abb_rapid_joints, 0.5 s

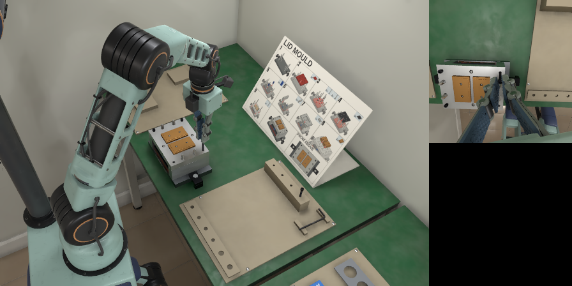R joints -12 24 32 109 -16 52 -156, 385 275 149, -1 0 -100, 46 -89 0, 9. Torso joints 336. Base. Camera 115 -566 1059, 23 64 -73, 94 -33 1
MoveAbsJ [-11.8,23.9,31.6,108.9,-15.5,51.8,-156.1], vmax, fine, tool0;
g_MoveTo 8.6;
Set_torso [335.9];
Set_base [0.0,0.0,0.0];

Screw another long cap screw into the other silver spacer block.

MoveAbsJ [-12.2,25.1,31.1,109.7,-16.5,50.0,-155.4], vmax, fine, tool0;
g_MoveTo 0.0;
Set_base [0.0,-0.1,0.0];
